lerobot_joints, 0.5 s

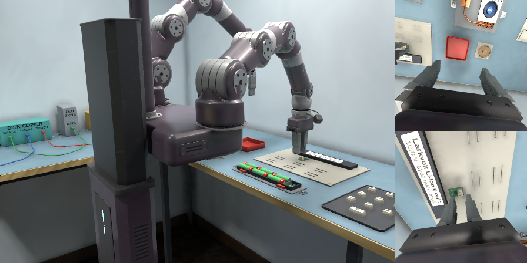R joints -17 63 3 73 0 41 -74, 543 -38 40, 0 0 -100, -100 -2 0, 24. L joints 6 26 14 84 0 56 -6, 503 235 236, 0 0 -100, 0 100 0, 94. Torso joints 726. Base. Camera -461 -868 431, 54 81 -24, 83 -56 -3
{"right_j1.pos": -17.4, "right_j2.pos": 62.8, "right_j3.pos": 3.5, "right_j4.pos": 72.9, "right_j5.pos": -0.2, "right_j6.pos": 40.5, "right_j7.pos": -73.8, "right_grip.pos": 26, "left_j1.pos": 6.0, "left_j2.pos": 26.0, "left_j3.pos": 14.5, "left_j4.pos": 83.6, "left_j5.pos": 0.0, "left_j6.pos": 55.9, "left_j7.pos": -6.0, "left_grip.pos": 100, "t1.pos": 725.6, "forward.pos": 0.0, "left.pos": 0.0, "turn_left.pos": 0.0}

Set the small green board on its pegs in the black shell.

{"right_j1.pos": -16.3, "right_j2.pos": 64.2, "right_j3.pos": 4.4, "right_j4.pos": 72.7, "right_j5.pos": -0.2, "right_j6.pos": 38.4, "right_j7.pos": -74.3, "right_grip.pos": 26, "left_j1.pos": 6.0, "left_j2.pos": 26.1, "left_j3.pos": 14.5, "left_j4.pos": 83.5, "left_j5.pos": 0.0, "left_j6.pos": 55.9, "left_j7.pos": -6.0, "left_grip.pos": 100, "t1.pos": 725.6, "forward.pos": 0.0, "left.pos": 0.0, "turn_left.pos": 0.0}
